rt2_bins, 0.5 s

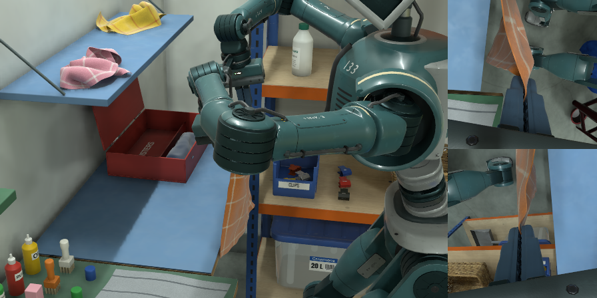R 354 -117 249, -19 -6 -98, 98 6 -19, 2. L 345 117 219, -23 -21 -95, -97 6 22, 2. Base. Camera 150 1269 799, 17 -89 -42, -98 -19 0

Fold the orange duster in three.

0 128 128 122 127 137 121 255 127 133 139 141 130 136 254 128 128 128
